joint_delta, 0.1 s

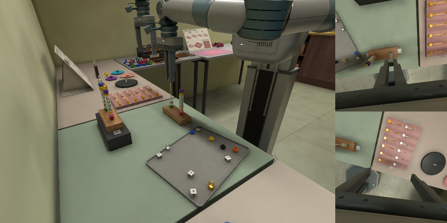R joints -19 126 14 121 116 -67 36, 459 -422 254, 0 0 -100, 0 -100 0, 128. L joints 89 -3 -83 90 -92 97 -96, 519 -153 175, 0 0 -100, -14 -99 0, 14. Torso joints 687. Base. Camera 970 408 400, -53 -70 -47, -78 62 -4

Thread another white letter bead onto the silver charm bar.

L494500495499494495499496 B500500500
